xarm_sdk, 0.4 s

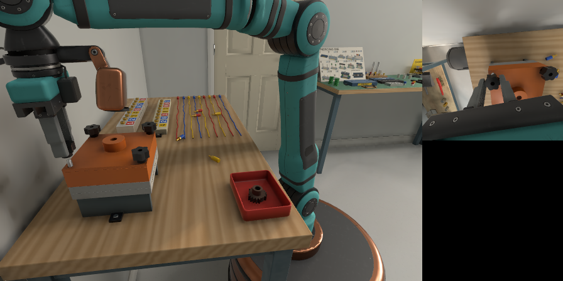R 583 420 164, 0 0 -100, 41 -91 0, 30. Camera 273 731 349, 14 -88 -45, -99 -15 -1
arm.set_servo_cartesian([583.3, 420.0, 164.3, -180.0, 0.0, 24.0])
arm.set_gripper_position(232)

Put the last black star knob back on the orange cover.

arm.set_servo_cartesian([582.9, 419.1, 156.9, -180.0, 0.0, 24.0])
arm.set_gripper_position(0)
